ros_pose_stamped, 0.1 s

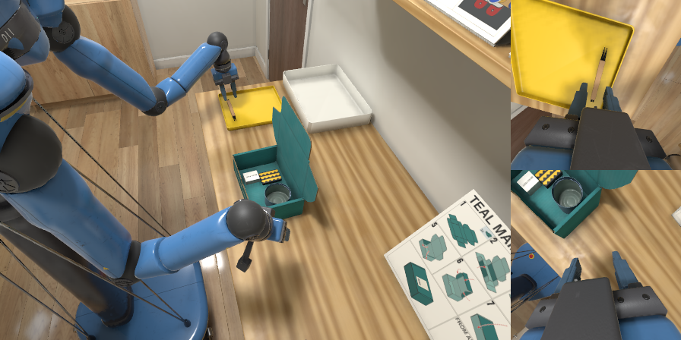R 477 -231 145, 37 30 -88, 81 -57 15, 60. L 524 461 86, 11 -5 -99, -99 -2 -11, 32. Base. Camera 323 -628 867, 18 64 -75, 96 -28 -2
right_pose: {position: {x: 0.4767, y: -0.2307, z: 0.1449}, orientation: {x: -0.852, y: -0.464, z: -0.239, w: 0.043}}
right_gripper: {position: 0.0599}
left_pose: {position: {x: 0.5239, y: 0.4613, z: 0.0858}, orientation: {x: -0.713, y: 0.699, z: -0.058, w: 0.019}}
left_gripper: {position: 0.0317}
base: {forward: 0.0000, left: 0.0000, turn_left: 0.000}

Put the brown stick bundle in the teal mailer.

right_pose: {position: {x: 0.4765, y: -0.2308, z: 0.1448}, orientation: {x: -0.852, y: -0.464, z: -0.239, w: 0.043}}
left_pose: {position: {x: 0.5243, y: 0.4645, z: 0.0848}, orientation: {x: -0.710, y: 0.702, z: -0.055, w: 0.021}}
base: {forward: -0.0001, left: 0.0000, turn_left: 0.000}
